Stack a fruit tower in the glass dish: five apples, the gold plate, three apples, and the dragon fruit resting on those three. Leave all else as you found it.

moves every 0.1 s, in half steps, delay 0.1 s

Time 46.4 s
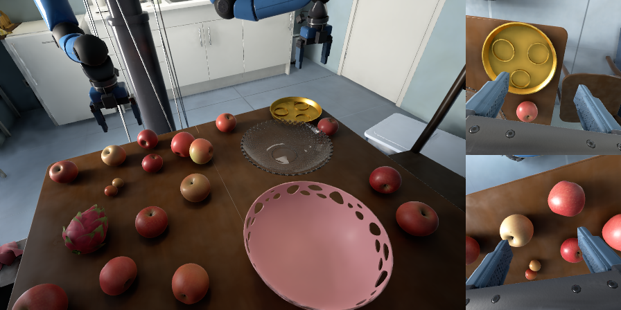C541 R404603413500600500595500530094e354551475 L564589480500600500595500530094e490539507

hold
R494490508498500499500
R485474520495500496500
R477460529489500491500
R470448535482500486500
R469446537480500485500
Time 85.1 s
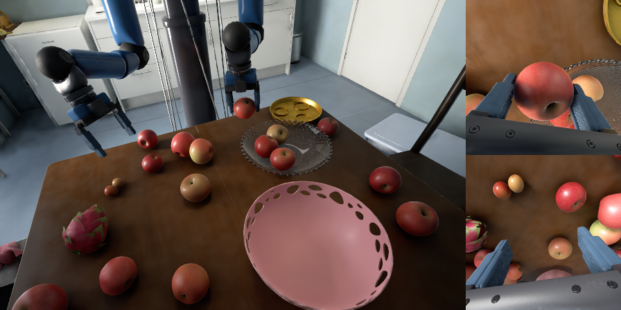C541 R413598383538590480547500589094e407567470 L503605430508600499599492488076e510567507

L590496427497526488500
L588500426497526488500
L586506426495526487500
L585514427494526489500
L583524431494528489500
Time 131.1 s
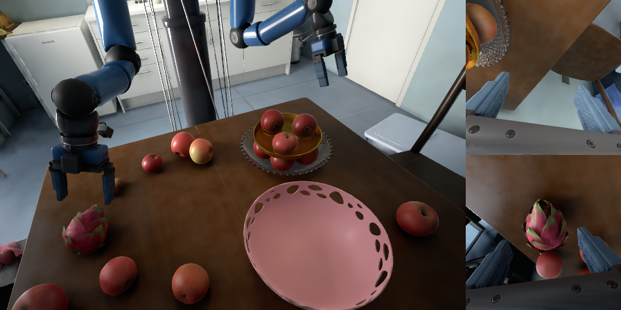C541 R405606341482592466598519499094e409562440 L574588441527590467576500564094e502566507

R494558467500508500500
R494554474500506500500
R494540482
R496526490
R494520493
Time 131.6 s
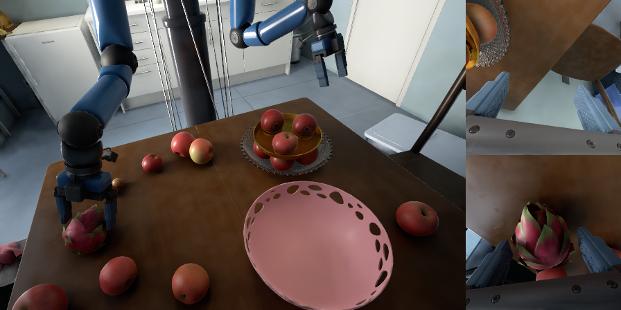C541 R404620334480592468598519494094e409559433 L574588441527590467576500564094e502566507

R494520493
R495520491
R496520494
R497512497
hold
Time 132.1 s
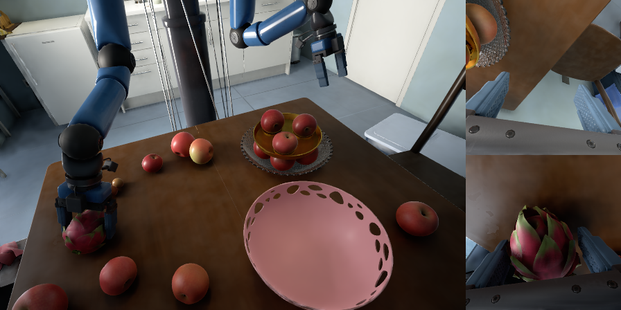C541 R402626332480592467598519494094e409558430 L574588441527590467576500564094e502566508

hold
hold
R500500500500500500497
R500500500
hold
hold
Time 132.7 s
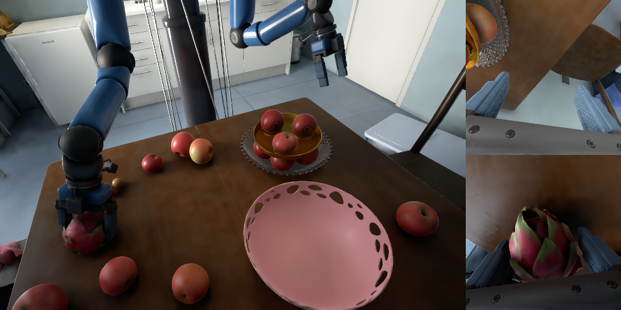C541 R402626332480592467598519494094e409558430 L574588441527590467576500564094e502566507

hold
hold
hold
R502500501500500500497
hold
R502500501500500500497
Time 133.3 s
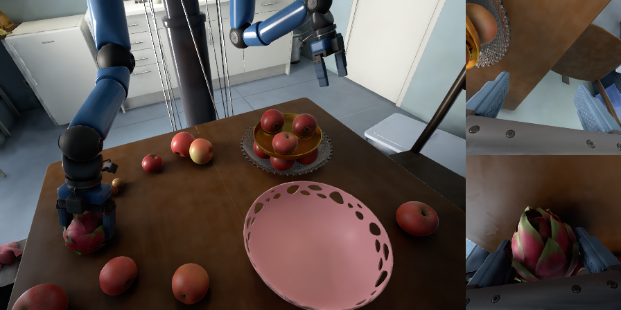C541 R402626332480592467598519494088e409558430 L574588441527590467577500564094e502566507

hold
R500500500499500497497
hold
R500500500500500500497
R500500500500500500497
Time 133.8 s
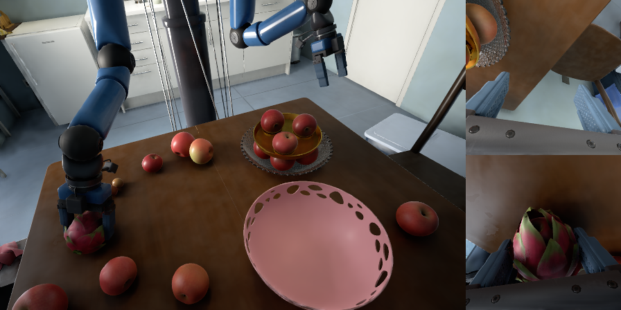C541 R402626332480592467598519493085e409558430 L574588441527590467576500564094e502566507

R500500500500500500497
R504498502500500500497
R521492511500500500497
R544486523501500498500
R566476534499502497497
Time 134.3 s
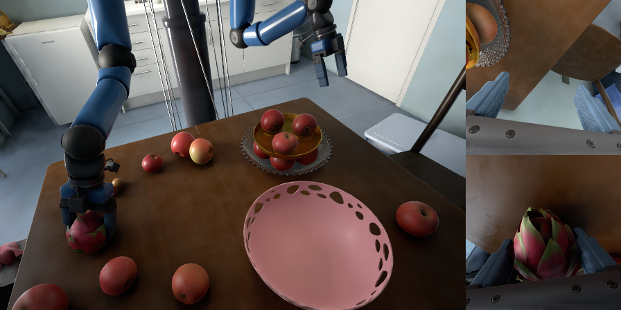C541 R404626333480592467598519493083e410559431 L574588441527590467576500564094e502566507

R582468543499504497500
R590466549499504497500
R590468549500506496497
R590470549500506496500
R583472544500506496500
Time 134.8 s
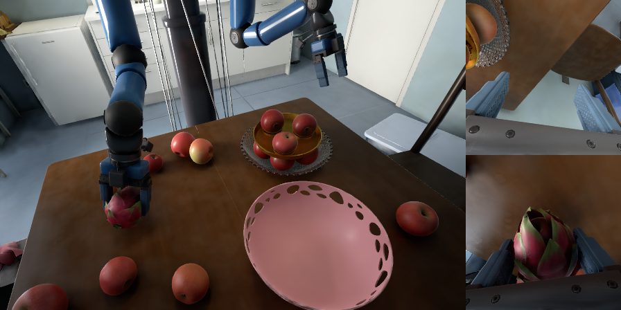C541 R426619345481593468598517490082e415562441 L574588441527590467576500564094e502566508

R551482528
hold
R500496500
hold
hold
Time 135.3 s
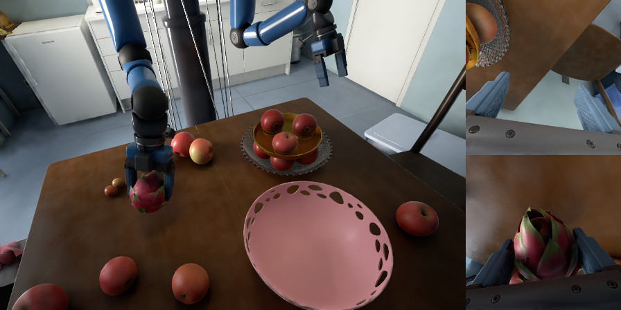C541 R438615351482593468598515487082e417563443 L574588441527590467576500564094e502566507

hold
R532488518
R563478535498502499500
R581470545499504497500
R588468548500504496500
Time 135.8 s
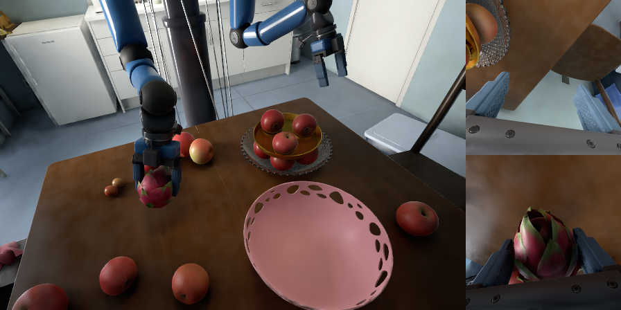C541 R444613355482593468598514487082e419563445 L574588441527590467576500564094e502566507

R592468550500506496500
R594470551500506496500
R592470550500506496500
R591470552500506496500
R594468551499506493500
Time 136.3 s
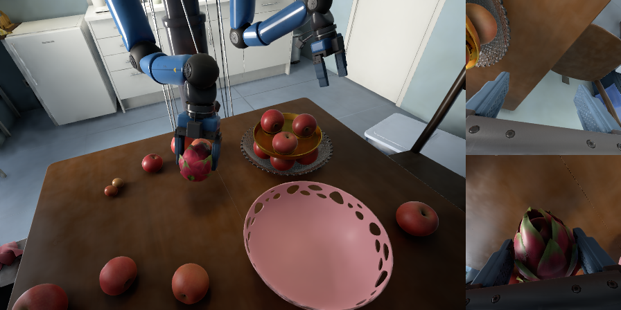C541 R470605368484594469598510481082e427562446 L574588441527590467576500564094e502566507

R594468551499506493500
R592468550500506496500
R591470552500506496500
R591470552498506495500
R592470550498508495500
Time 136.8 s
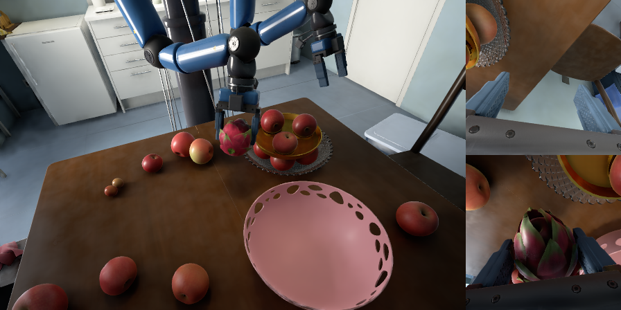C541 R496597382487594468597505475082e439558446 L574588441527590467576500564094e502566507

R592472550500508496500
R584476547500506496500
R551484528
R516492509
hold
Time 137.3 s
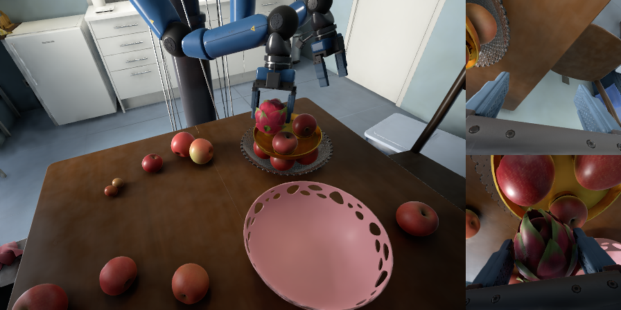C541 R518591394488594468595502469082e454550447 L574588441527590467576500564094e502566508

R496496498499500497497
hold
R499498502
hold
hold
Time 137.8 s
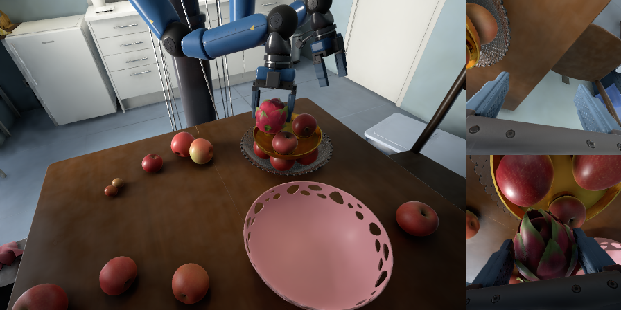C541 R518591394489594468595501469082e453551447 L574588441527590467576500564094e502566507

R522490514
R544484525
R547486527498502499500
R539496525
R525504517
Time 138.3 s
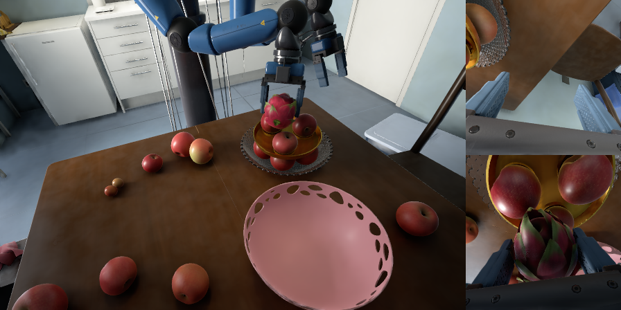C541 R525590398489594468595501469082e459547447 L574588441527590467576500564094e502566507

R510508507
R502512501501502498500
R500512500
R499506502
R499500502
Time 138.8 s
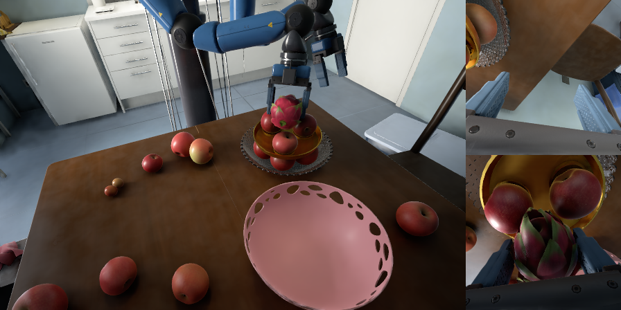C541 R529593400489594468595500468082e461546448 L574588441527590467576500564094e502566507

hold
hold
hold
hold
hold
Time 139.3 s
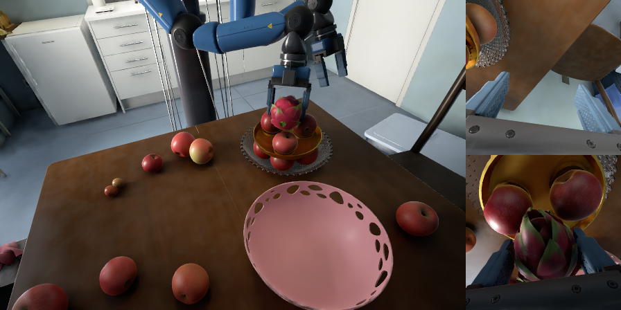C541 R529593400489594468595500468082e461546448 L574588441527590467576500564094e502566507

R500498500500500500512
hold
hold
hold
hold
R499494502
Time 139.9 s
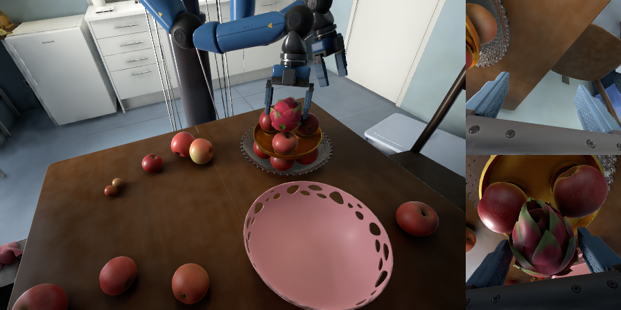C541 R529593400489594468595500468094e461546448 L574588441527590467576500564094e502566507

R499482502
R496468500497500497500
R490458498495500491500
R475446498494500484500
R456436497489500480500
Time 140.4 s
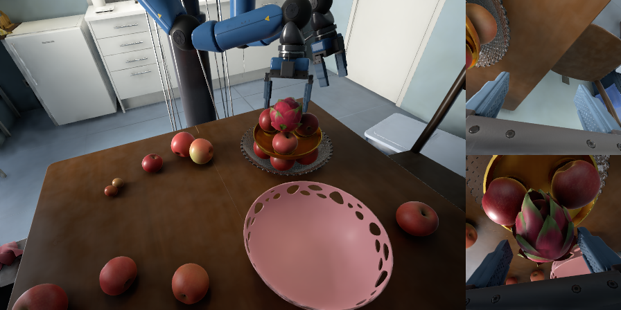C541 R528587400492594466595496468094e459547448 L574588441527590467576500564094e502566507

R441438495488500477500
R433442493486500477500
R435454494487500479500
R443468496490500483500
R462494497494502489500
